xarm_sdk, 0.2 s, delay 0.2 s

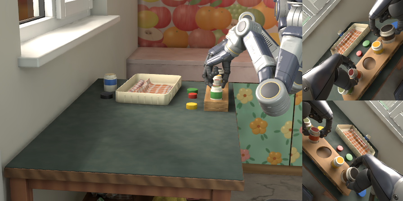R 358 -87 856, 0 -1 -100, 97 24 0, 40, tips 14 17 124, 24 72 125, 6 73 125, -11 43 56, -22 41 51. L 361 106 855, -1 0 -100, -94 34 0, 24, tips 15 -26 124, 24 -65 125, 5 -65 125, -10 -43 56, -22 -42 51. Base. Camera 368 1914 1278, 12 -96 -26, -99 -13 0
right.set_servo_cartesian([357.9, -87.2, 855.6, -179.9, 0.3, 104.2])
right.set_gripper_position(353)
right.move_thumb(14.3, 17.5, 124.3)
right.move_index(24.0, 71.9, 125.4)
right.move_middle(6.4, 72.6, 125.0)
right.move_ring(-10.5, 43.1, 56.0)
right.move_little(-22.1, 41.5, 50.7)
left.set_servo_cartesian([360.8, 105.8, 855.5, 179.7, -0.1, -109.9])
left.set_gripper_position(213)
left.move_thumb(14.7, -26.1, 124.2)
left.move_index(23.8, -65.4, 125.4)
left.move_middle(5.4, -64.9, 125.3)
left.move_ring(-10.3, -42.9, 55.9)
left.move_little(-22.1, -41.9, 51.2)
base.move(0.0, 0.0, 0.0)

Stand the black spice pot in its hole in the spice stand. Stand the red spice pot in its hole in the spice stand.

right.set_servo_cartesian([358.0, -86.6, 847.7, -179.9, 0.3, 104.2])
right.set_gripper_position(224)
right.move_thumb(15.9, 38.4, 120.3)
right.move_index(22.6, 62.0, 123.3)
right.move_middle(6.2, 63.4, 122.2)
right.move_ring(-10.7, 43.2, 55.9)
right.move_little(-21.8, 41.5, 50.5)
left.set_servo_cartesian([360.6, 105.5, 847.4, 179.7, -0.3, -109.8])
left.set_gripper_position(82)
left.move_thumb(16.5, -46.2, 118.2)
left.move_index(22.3, -54.0, 122.5)
left.move_middle(5.4, -55.7, 122.0)
left.move_ring(-10.4, -43.1, 55.4)
left.move_little(-21.5, -41.5, 51.3)
base.move(0.0, 0.2, 0.0)
